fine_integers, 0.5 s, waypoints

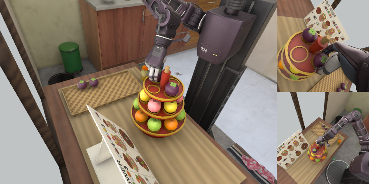R 471 -21 260, -17 -6 -98, 93 32 -18, 44, tips 12 10 105, 20 66 105, 5 66 105, -8 36 48, -18 34 44. Base. Camera 903 325 659, -51 -53 -67, -75 66 6
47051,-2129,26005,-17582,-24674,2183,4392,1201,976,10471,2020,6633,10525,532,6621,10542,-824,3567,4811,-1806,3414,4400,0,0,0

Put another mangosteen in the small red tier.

47058,-2135,25992,-17588,-24669,2180,6085,1205,168,10473,2030,7523,10584,534,7595,10563,-824,3567,5111,-1806,3214,4600,-3,2,0
